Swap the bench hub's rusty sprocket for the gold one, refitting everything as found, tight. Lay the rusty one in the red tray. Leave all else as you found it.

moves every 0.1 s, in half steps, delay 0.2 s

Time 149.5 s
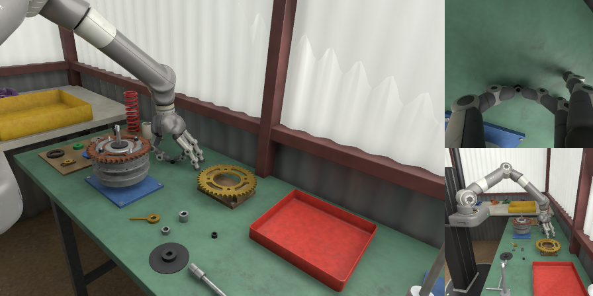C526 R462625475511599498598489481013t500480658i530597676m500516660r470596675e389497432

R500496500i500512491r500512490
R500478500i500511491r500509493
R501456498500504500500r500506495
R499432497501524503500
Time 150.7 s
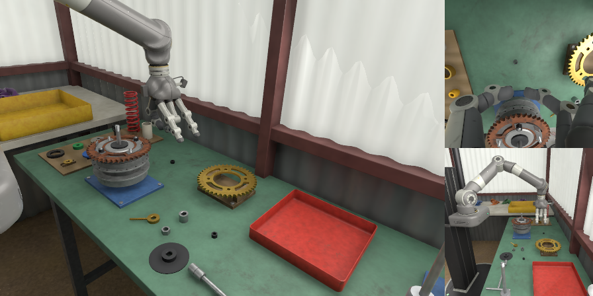C526 R456591467504600496565494424017t500478658i530624657m500519660r470624657e376482422

R444464436501564503500
R451502445501570503500
R464538457504572502500e442538509
R481552477502552501500e461544521
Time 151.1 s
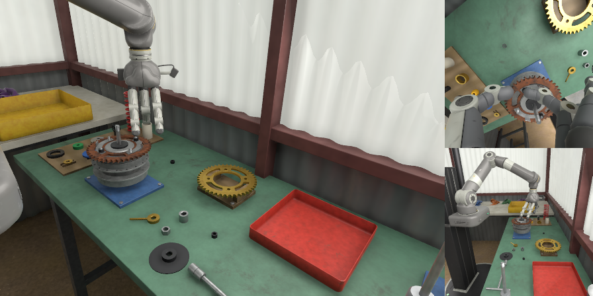C526 R444580454501600498522498402017t500478658i530624657m500519660r470624657e362475412

R492546493500526500500e486534523
R501536498
R501526498
R501514498500500500500
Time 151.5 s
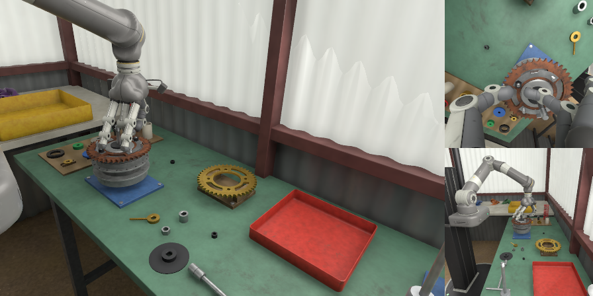C526 R439588449500600500484500401017t500478658i530624657m500519660r470624657e354482415

hold
hold
hold
Rt500505500m500495500
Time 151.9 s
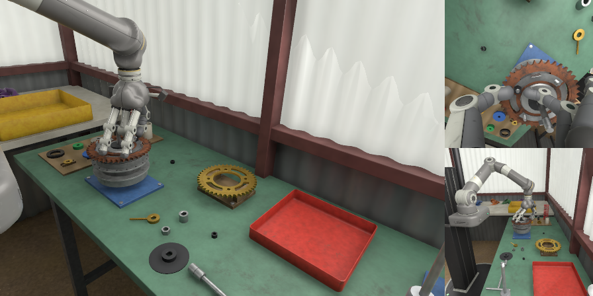C526 R439593448500600500482500402017t500478658i530624657m500519660r470624657e354484416

hold
R499500502t500505500m500495500
Rt500504500m500494500
Rt500499500m500495500
Rt500500499m500497498
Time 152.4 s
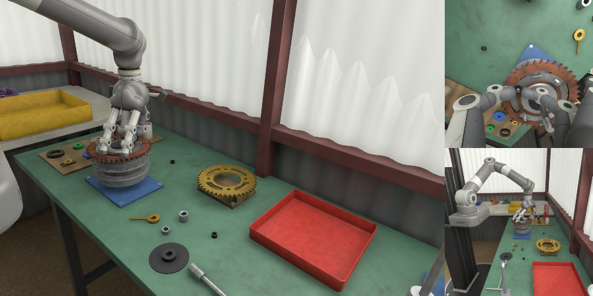C526 R439593449500600500482500402009t500482658i530624657m500515660r470624657e354484416

Rt500502497i500496504m500495496r500496503
R500500500t500504498i500495504m500495497r500494505
R500500500500494500500i500493506r500494505
R500500500500460500500t500504498i500493505m500494497r500495504
R500500500500424500500t500505498i500493505m500493497r500494505
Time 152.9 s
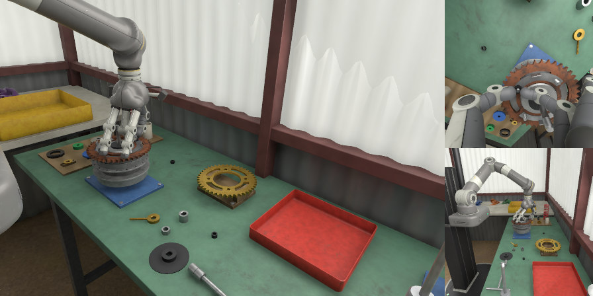C526 R439593448500600500482500402007t500483658i530621660m500513660r470620660e354484416

R500500500499410502500i500493505m500492496r500493505
R502500501499406502500i500494504m500491496r500493505
R502500501500406500500t500506497i500494504m500491495r500494504
R500500500500408500500i500494504m500490495r500494504
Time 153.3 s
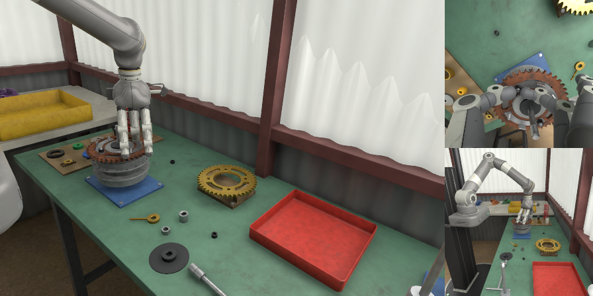C526 R439593449500600500538500407006t500483658i530613666m500513660r470613666e360476412

R502500501500408500500t500507496i500494504m500489494r500494503e540468475
R502500501500408500500i500495503m500488494r500495503
R500500500500408500500t500508496i500495503r500495503
R500500500500408500500i500495502m500487493r500495503
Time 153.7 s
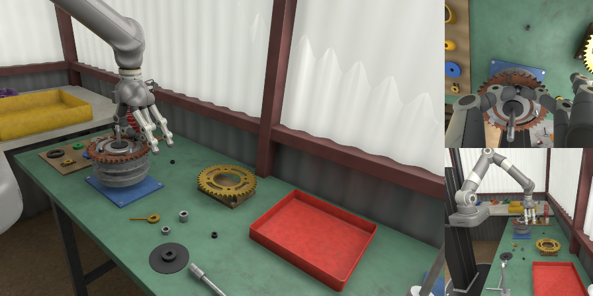C526 R439593449500600500585500448006t500483658i530606670m500513660r470607670e370467406

R499500502502406501500t500509495i500495502m500486492r500495503
R499500502501414503500i500496502m500485492r500495502e535484484
R500500500499448502500i500496502r500496502
Rr500496502
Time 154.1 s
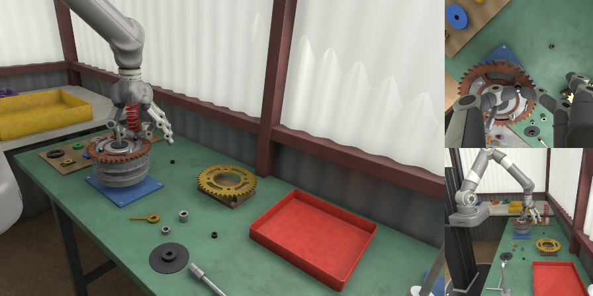C526 R439593449500600500597500526006t500483658i530599674m500513660r470600674e380461400

hold
Ri500498501r500498501
Rt500507496m500489494
R500502500t500502499i500500501m500496498r500501500
R500502500500502500500t500499500i500501499m500501500
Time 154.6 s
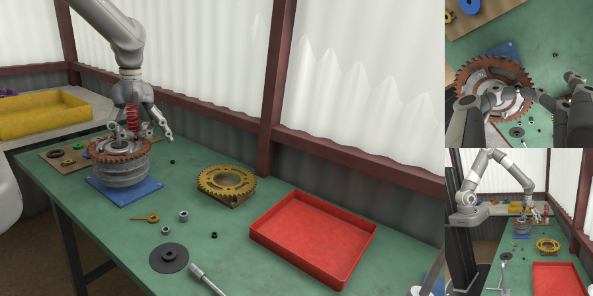C526 R439592449500600500592500540006t500483658i530596676m500513660r470596676e382460399

R500502500500508500500t500498500i500501499m500502500
R500500500500520500500t500496500m500504500
R501500498500556500500
R501500498501592498500t500499500i500508496m500503500r500508496
R500500500501606498500i500515492r500515491
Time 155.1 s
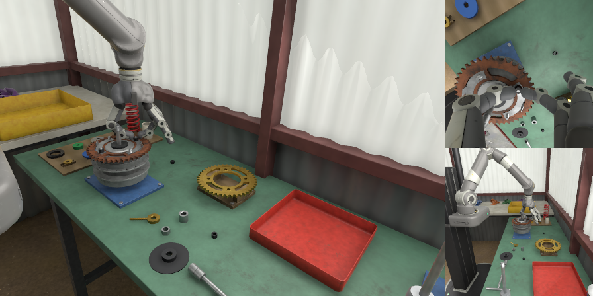C526 R439593449500600500595500532010t500481658i530596675m500514660r470597676e381461400

R500500500500608500500i500516490r500515491e448534531
R501500498500608500500i500515490r500514491
R498500499500606500500i500512492r500513490
R499500497500608500500i500508494r500510491
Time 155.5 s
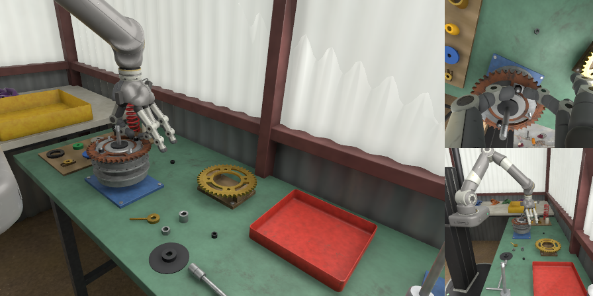C526 R439593449500600500591500457014t500480658i530609668m500517660r470609669e372466405

R499502497500608500500i500506495r500507494
R498502499500606500500r500505496
R500500500500598500500e452560532
R500500500500560500500i500502499
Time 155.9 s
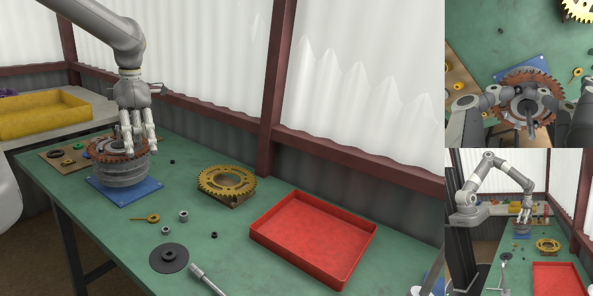C526 R439593448500600500529500404014t500480658i530621660m500517660r470622659e361476412

R500500500500520500500
hold
hold
R500502500t500505500m500495500
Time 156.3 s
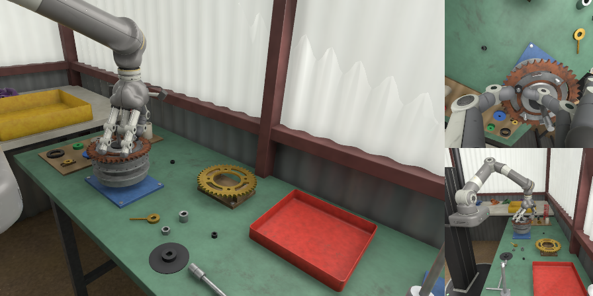C526 R439593449500600500481500402014t500480658i530625657m500517660r470625657e354484416

R501502498500498500500
R501500498500492500500t500505500m500495500
R499500497498478499500t500500499
R501502498498444499500t500503497i500498501m500495497r500499501
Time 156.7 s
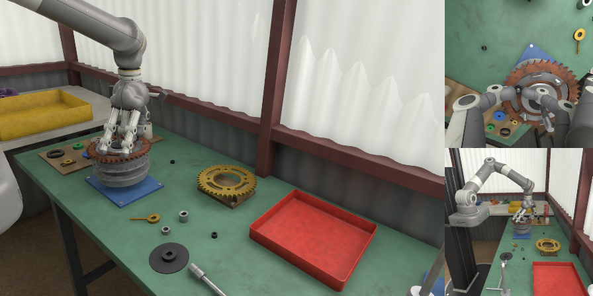C526 R439593449500600500482500402008t500483658i530625657m500514660r470625657e354484416

R501502498500408500500i500496503r500497503
R502500501500394500500t500504498i500494505r500496504
R502500501500392500500i500495504r500496504
R502500501500392500500i500495504
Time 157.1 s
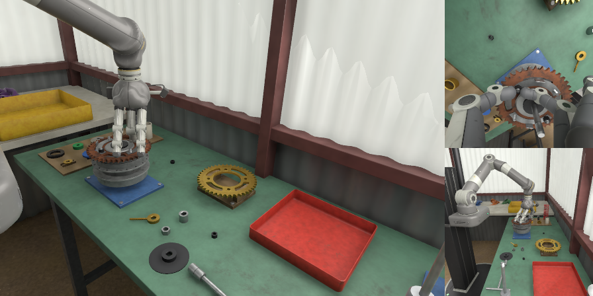C526 R439593448500600500513500401007t500483658i530623658m500513660r470624657e359477413

R502500501499392502500i500495504r500498502
R502500501499392502500
R500500500500392500500e546470473
R500500500502394501500
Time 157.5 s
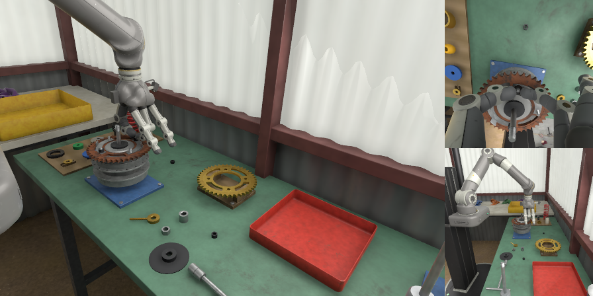C526 R439593449500600500588500453007t500483658i530616664m500513660r470620661e371466406

R500500500502402501500t500504498i500498501m500495498r500499500
R502500501500438500500t500504498i500497502m500493497
Rt500505498i500496502r500499500
Rt500506497i500496503m500492496r500501499
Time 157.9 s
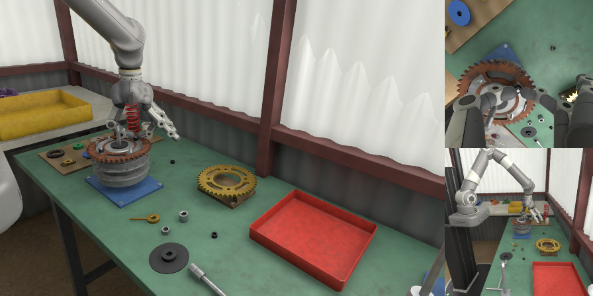C526 R439593449500600500595500531007t500483658i530614666m500513660r470617664e382460399

Ri500496503
Rt500505498m500493497r500503498
Rt500502499i500500499m500498499r500502499
R500502500500502500500t500499500i500502498m500501500r500501499
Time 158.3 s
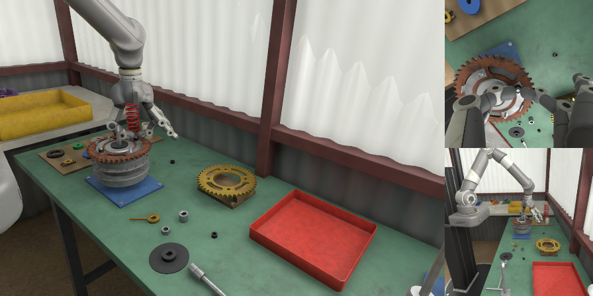C526 R439592449500600500592500540006t500483658i530610668m500513660r470611668e382460399

R500502500500508500500t500498500m500503500
R500500500500520500500t500497500
R500500500500556500500e474514515
R501500498500592500500t500499500i500503498m500502500r500503498
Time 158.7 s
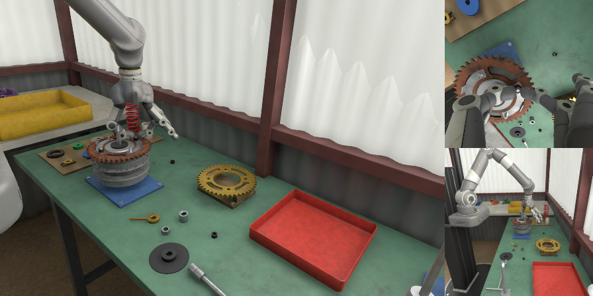C526 R439593449500600500593500537008t500482658i530609668m500513660r470611668e382460399

R498500499500606500500i500509494r500508494
R499500497500608500500i500510493r500510493e449532529
R501500498500608500500i500509493r500508493
R500502500501606498500i500507495r500506495
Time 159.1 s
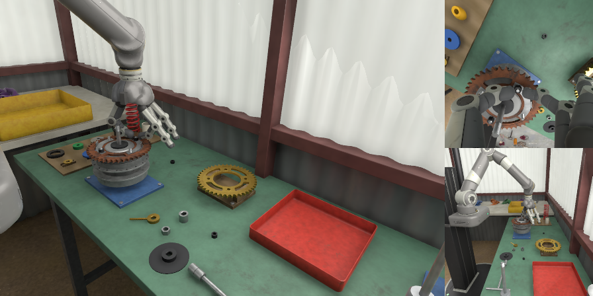C526 R439593449500600500597500478013t500480658i530613666m500516660r470615665e375464403

R498502499501608498500
R499500497500608500500i500503498r500505496
R498500499500606500500e450558533
R500500500500600500500
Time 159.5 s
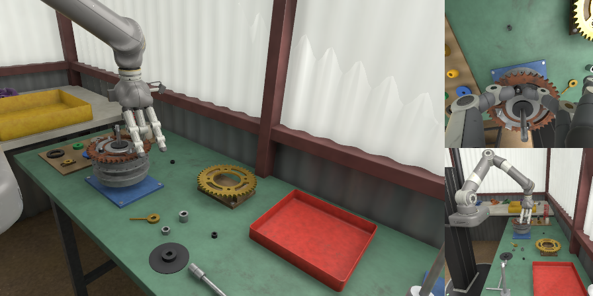C526 R439593449500600500548500412013t500480658i530624658m500516660r470622660e363473410

R498500499500562500500
hold
hold
hold
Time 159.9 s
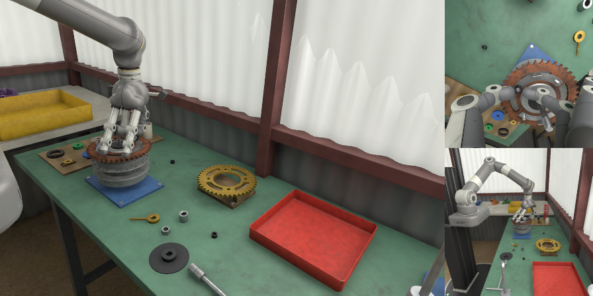C526 R439592449500600500484500401013t500480658i530624658m500517660r470625657e354484416

Rt500505500i500501499m500496500
R500502500500498500500m500495500
R500502500500492500500t500505500m500495500
R501500498500478500500t500499500m500495500
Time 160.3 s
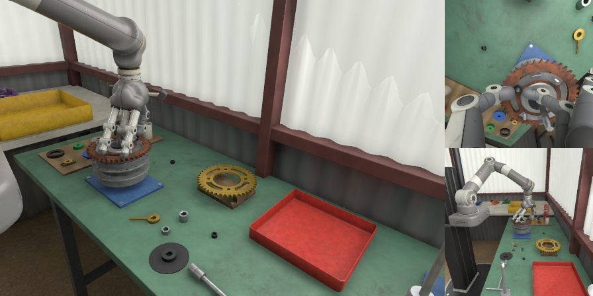C526 R439593448500600500482500402012t500481658i530624658m500516660r470625657e354484416

R501502498500444500500t500502498i500500499m500495497r500498502
R501502498499410502500i500498501r500496504
R502502501499394502500t500503498i500498502r500495504
R502500501500390500500i500499500r500496503
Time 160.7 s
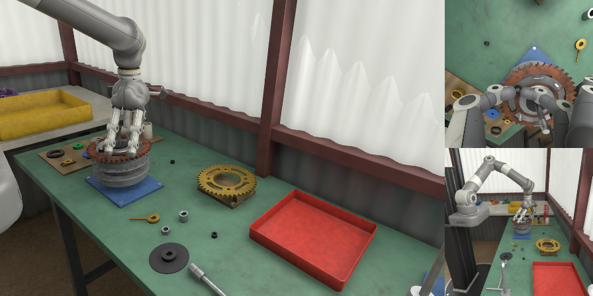C526 R439592448500600500503500400007t500482658i530623659m500512660r470625657e357480414

R502500501501390498500r500497502
R502500501500392500500i500501499r500495504e546462471
R502500501500394500500t500504498i500502498r500494504
R500500500500392500500i500503498m500495498r500494505
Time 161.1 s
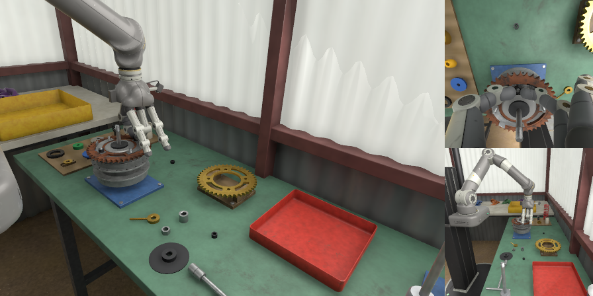C526 R439593449500600500577500436007t500482658i530616665m500513660r470619662e369468407

R499500502500392500500t500505498i500502499m500494497r500494504
R499500502500400500500i500502499m500493497r500495504
R500500500500440500500t500506497i500499500m500492496
R502500501499480502500i500498501m500491496r500496502
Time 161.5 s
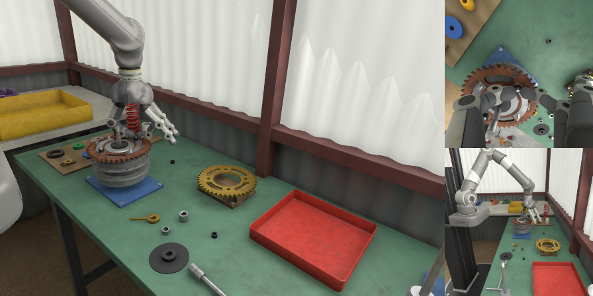C526 R439593449500600500599500514007t500483658i530615665m500513660r470613667e379461401

Rt500507496i500499501m500490495r500498501
Ri500501499m500489494r500498501
Rt500506497i500502499m500492496r500497501
Rt500502499i500501500m500497499r500499501
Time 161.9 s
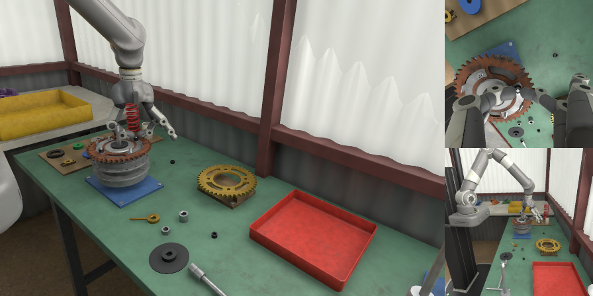C526 R439592449500600500591500541006t500483658i530610669m500513660r470608670e383460399

R500500500500504500500t500499500i500501500m500501500r500501500
R500502500500510500500t500498500m500502500r500502499e490504504
R500502500500520500500t500497500m500503500e486506507
R500500500500556500500
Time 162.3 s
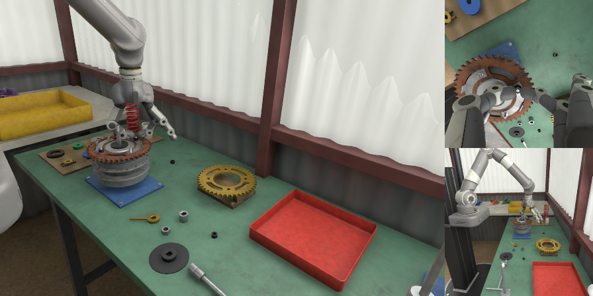C526 R439592449500600500592500539007t500483658i530610669m500513660r470607670e383460399

R501500498500592500500t500499500i500504497m500503500r500504497
R499500497501606498500i500509494r500511493e451526525
R499500497501608498500i500511492r500513491
R498500499500606500500t500501500i500510492r500511492
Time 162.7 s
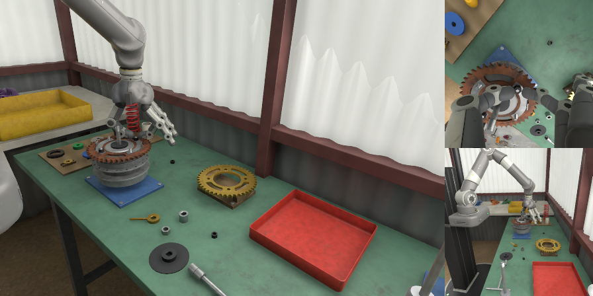C526 R440593449500600500600500498012t500480658i530611668m500516660r470608669e378462402

R500500500500608500500r500506495e448544533
R500500500500608500500i500503497r500504496
R498500499500606500500i500503497
R499502497500608500500i500504496r500503497
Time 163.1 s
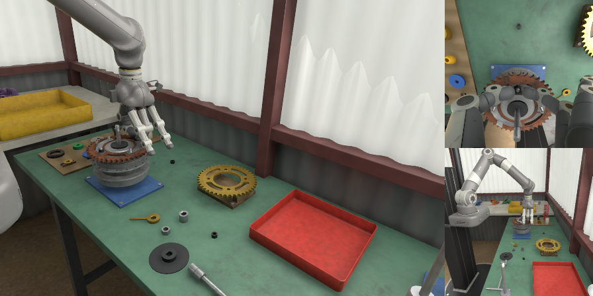C526 R439592449500600500565500424013t500481658i530621660m500517660r470621660e366470409

R499502497500600500500r500505496
R498500499500560500500
R500500500500518500500i500503497
R502500501500502500500r500501499
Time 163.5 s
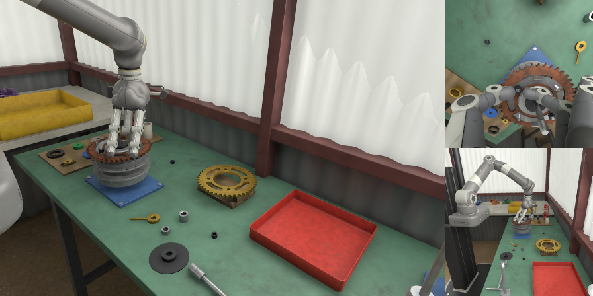C526 R439593448500600500490500401013t500481658i530621660m500517660r470621660e356482415

hold
Rt500504500i500505496m500496500
R501500498t500505500m500495500
R501500498500496500500
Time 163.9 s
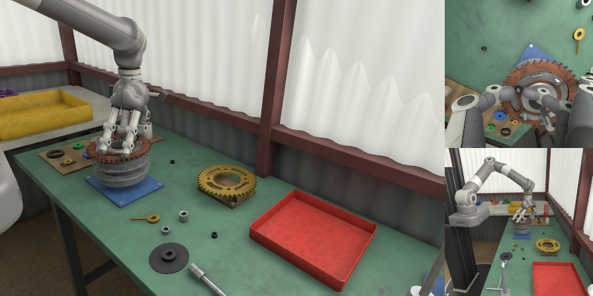C526 R439593449500600500481500402013t500481658i530620661m500517660r470625657e355483416

R501500498500490500500t500499500m500495500
R501502498500480500500t500501498m500497498r500499501
R501502498500446500500t500503497i500497503m500496497r500496504
R500502500500410500500i500495504r500495504e535456478
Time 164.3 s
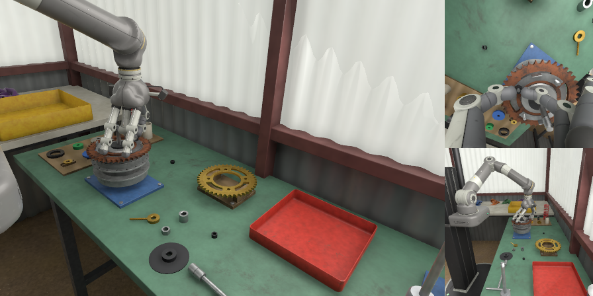C526 R439592449500600500485500401007t500483659i530625657m500513660r470625657e355482416

R502500501500394500500i500495504m500496498
R502500501500390500500t500504499i500496504m500495498r500497502
R503500499500392500500t500505498i500493505m500494497r500500499
R502500501500394500500i500493506m500493497r500501499
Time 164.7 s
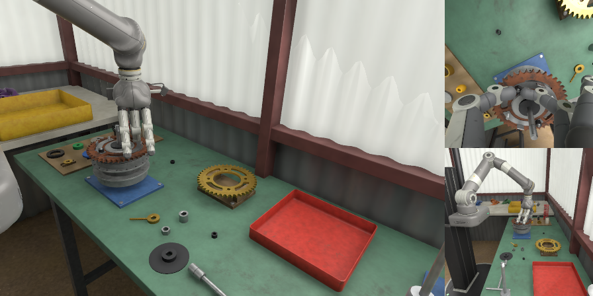C526 R439593449500600500543500410007t500483657i530620661m500513659r470618663e362474411

R500500500500392500500
R502500501500392500500t500506497i500495503m500492496r500502498e546472473
R502500501500394500500i500499500m500491496r500502499
R500500500500402500500t500507496i500500499m500490495r500502499
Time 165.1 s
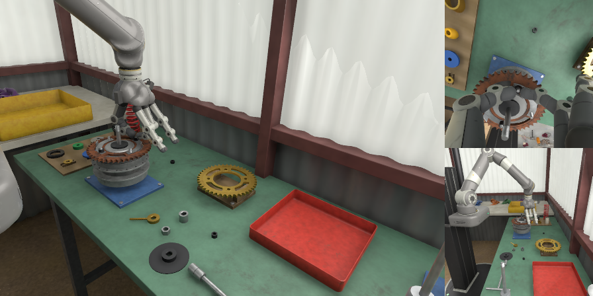C526 R439592449500600500596500472007t500483658i530614666m500513659r470612667e374464404

R502500501500440500500i500495503r500502499
R503500499500480500500t500508496i500492505m500489494r500499500
hold
Rt500509495i500493504m500487493r500497502
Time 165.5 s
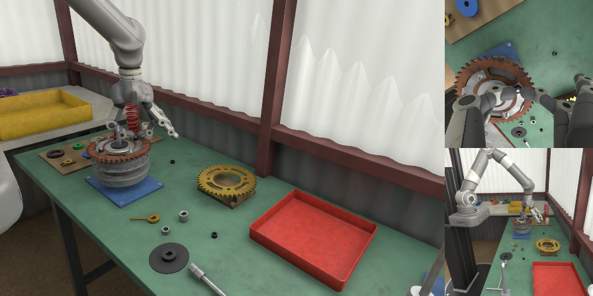C526 R439592449500600500593500536007t500483658i530612667m500513660r470613667e382460399

Rt500507497i500496502m500490495r500496503
Rt500502499i500501500m500497498r500499501
R501500498500504500500t500499500i500504498m500501500r500501499
R501502498500510500500t500498500m500503500
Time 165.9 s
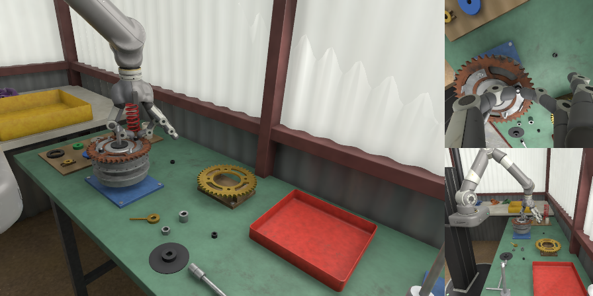C526 R439592449500600500592500540006t500483658i530602673m500513660r470610669e382460399

R501502498500522500500t500497500
R500500500500556500500
R500500500500592500500e460522525
R500500500500606500500t500500499i500509494m500502500r500507495
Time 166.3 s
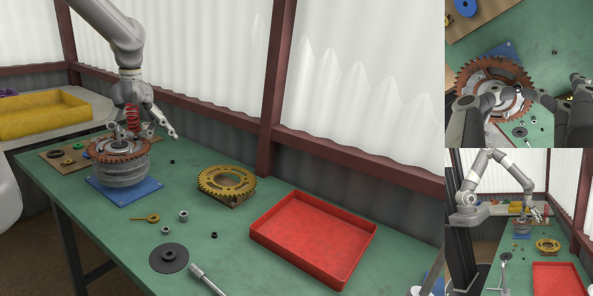C526 R440593449500600500595500532010t500481658i530606671m500515660r470610668e382460399

R500500500500608500500t500501500i500513491r500510492
R501500498500608500500i500514490r500510492e447538530
R499500497501608498500i500510492r500508494
R498500499501608498500i500506495r500505496
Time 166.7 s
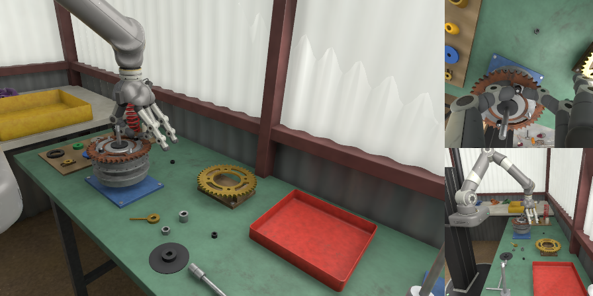C526 R440592449500600500595500468013t500480658i530610668m500516660r470614666e372466405

R498500499500606500500
R498502499500606500500i500502498r500501499
R500502500500600500500i500501499
R498500499500562500500i500501499
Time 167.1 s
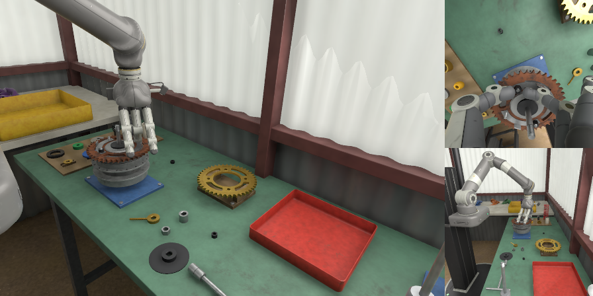C526 R439592448500600500539500408013t500481658i530623659m500517660r470624658e361476412

hold
hold
hold
Rt500504500m500496500
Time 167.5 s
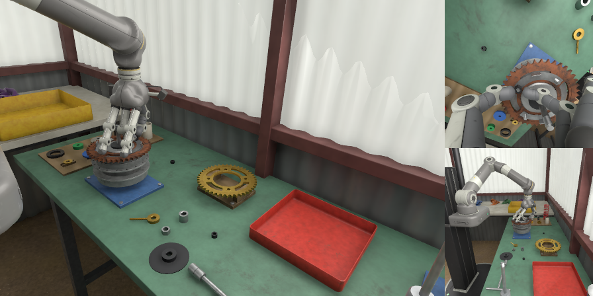C526 R439592449500600500481500402013t500481658i530624657m500517660r470624657e354483416

R500500500500498500500t500505500m500495500
R502500501500492500500t500505500m500495500
R501500498500478500500t500499499m500495500
R501502498500444500500t500501498m500497498
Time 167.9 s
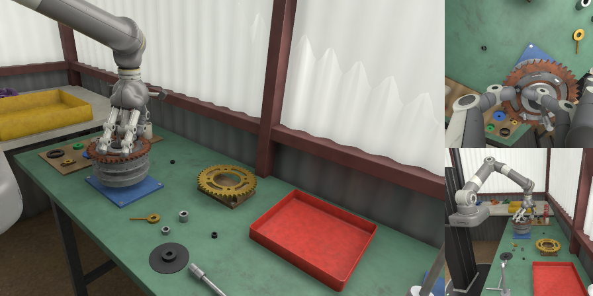C526 R439592449500600500482500402008t500483658i530624657m500514660r470624657e355483416

R503502499500410500500t500503498i500496503m500495497r500496503e537456478
R502502501499394502500i500494505m500497498r500493505
R502500501500392500500i500493506m500496498r500493506
R502500501500392500500t500504498i500493505m500495497r500495504
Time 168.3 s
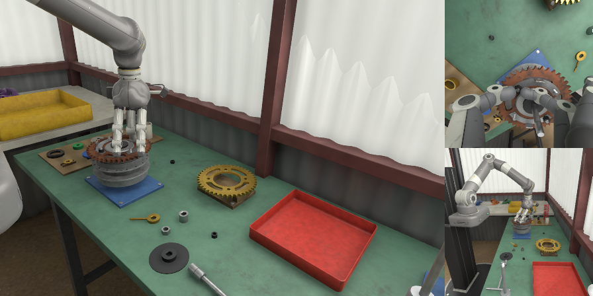C526 R439592448500600500523500403007t500483658i530623658m500513660r470623658e360477412

R502500501500392500500t500505498i500493505m500494497r500495504
R502500501500392500500i500494504m500493497r500493505
R502500501500392500500t500506497i500494504m500492496r500493505e546472473
R502500501500394500500i500494504m500491496r500493505
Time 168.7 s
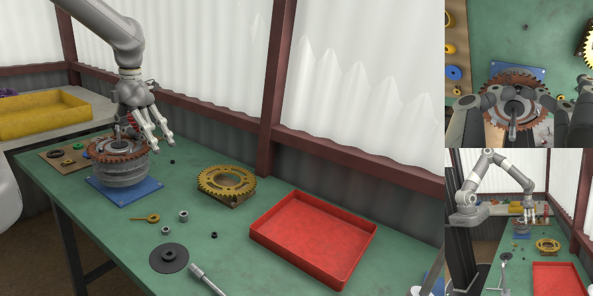C526 R439592449500600500583500444007t500483658i530615664m500513660r470617664e371466405

R502500501500400500500i500494504m500491495r500494504
R502500501500440500500
R502502501500480500500t500508496i500495503m500489494r500496502
Ri500495503r500496502
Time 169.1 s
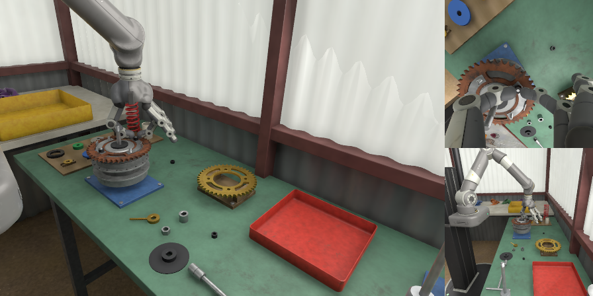C526 R439592449501600500595500532006t500483658i530608670m500513660r470608670e381460399

Rt500509495i500495503m500488493r500495502
Rt500507496i500497501m500491495
R502502501499504502500t500502499i500501499m500497499r500501500
R502502501499506502500t500499500i500503498m500501500r500504499
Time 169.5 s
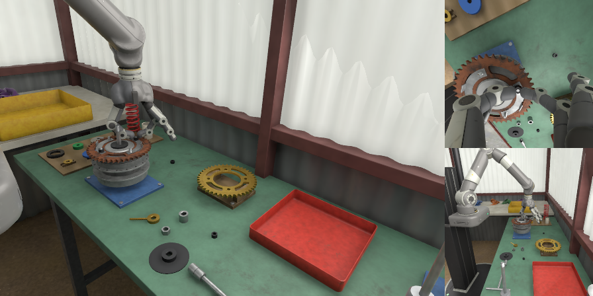C526 R439592449501600500591499541006t500483658i530602673m500513660r470603672e383460399

R503502499500510500500t500498500m500502500r500503499
R501502498501522498500t500497500i500502499m500503500
R501502498500558500500m500503500e472514516
R500500500500592500500
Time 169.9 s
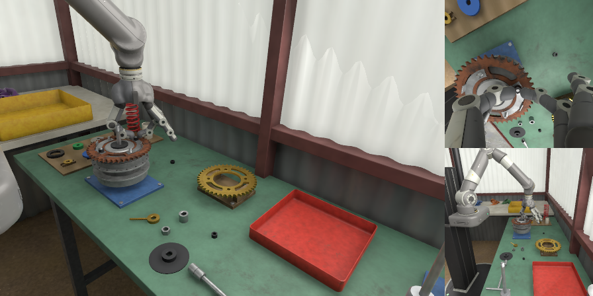C526 R440592449500600500593500538008t500482658i530603672m500513660r470605672e383460399

R498500499500606500500t500500499i500506497m500502500r500506496
R498500499500608500500t500501500
R501500498500608500500i500511493r500511492e448538531
R500500500500608500500i500512491r500512491
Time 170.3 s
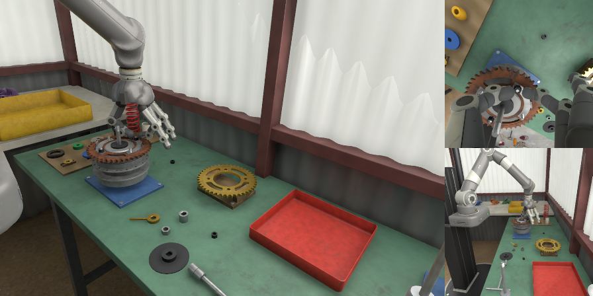C526 R440592449500600500599500488013t500480658i530604672m500516660r470605672e375464403

R498500499501608498500i500512491r500512491
R499500497501608498500i500508493r500509493
R498500499500608500500i500505496
R500502500500600500500
